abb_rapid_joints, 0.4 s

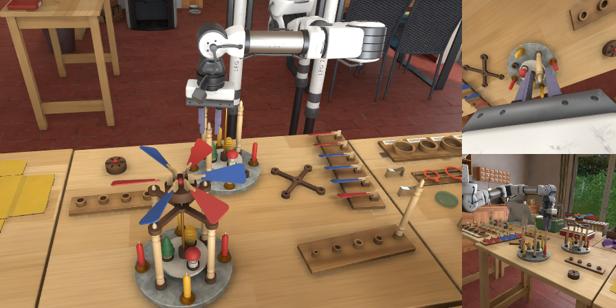R joints -27 103 85 110 76 90 -82, 645 -226 185, 0 -1 -100, -2 -100 1, 26. Torso joints 655. Base. Camera 1451 -190 703, -80 2 -59, -1 100 5
MoveAbsJ [-27.2,102.6,84.8,109.8,76.5,90.0,-82.1], vmax, fine, tool0;
g_MoveTo 25.6;
Set_torso [654.7];
Set_base [0.0,0.0,0.0];

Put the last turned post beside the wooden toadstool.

MoveAbsJ [-28.1,104.6,81.5,108.3,73.4,92.8,-80.6], vmax, fine, tool0;
